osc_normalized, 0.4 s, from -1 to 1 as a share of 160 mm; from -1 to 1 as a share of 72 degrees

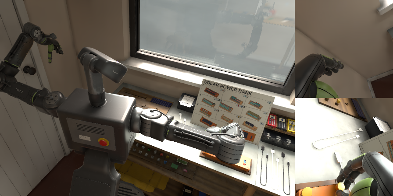R 288 -517 47, 1 2 -100, 75 66 2, 8, tips 15 37 123, 24 62 125, 6 59 125, -10 41 58, -21 40 53. L 400 445 395, 0 0 -100, -100 0 0, 96, tips 15 12 123, 21 -106 124, 4 -106 125, -13 -107 122, -28 -104 102. Base. Camera -596 -346 1006, 77 17 -62, 24 -97 3

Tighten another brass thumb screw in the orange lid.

[-0.003, 0.008, 0.007, -0.006, -0.001, -0.293, 1.00, 0.000, 0.000, 0.000, 0.001, -0.008, -0.003, 0.000, 0.000, 0.000, 0.000, 0.004, -0.009, 0.000, 0.000, 0.000, -0.002, 0.002, 0.000, 0.000, 0.000, 0.000, -1.00, 0.000, 0.000, 0.000, 0.000, 0.000, 0.000, 0.000, 0.000, 0.000, 0.000, 0.000, 0.000, 0.000, 0.000, 0.000, 0.000, 0.000, 0.000]
